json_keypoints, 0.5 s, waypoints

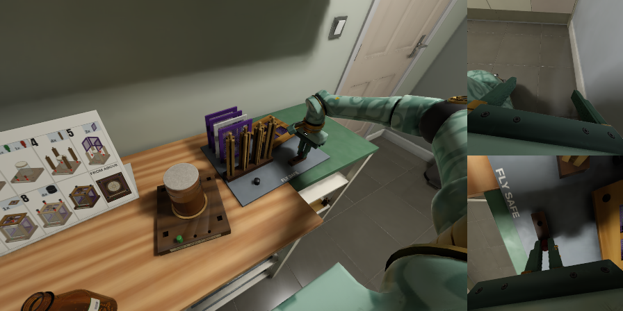R 484 -510 865, -1 0 -100, 100 8 -1, 12. L -97 336 468, -71 -1 -71, 12 98 -13, 110. Base. Head -27 44. Camera 149 -37 1351, 64 -32 -70, -45 -89 0
{"right": {"points": [485.3, -510.1, 984.9, 468.1, -511.4, 865.1, 500.4, -508.9, 864.8]}, "left": {"points": [-12.0, 336.9, 552.5, -89.3, 400.1, 459.6, -104.7, 272.1, 476.2]}, "base": [0.0, 0.0, 0.000], "head": [-0.465, 0.773]}

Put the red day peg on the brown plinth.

{"right": {"points": [476.9, -480.2, 1038.3, 466.0, -481.1, 918.4, 485.9, -479.5, 918.3]}, "left": {"points": [-12.0, 337.0, 552.5, -89.4, 400.2, 459.5, -104.8, 272.2, 476.2]}}
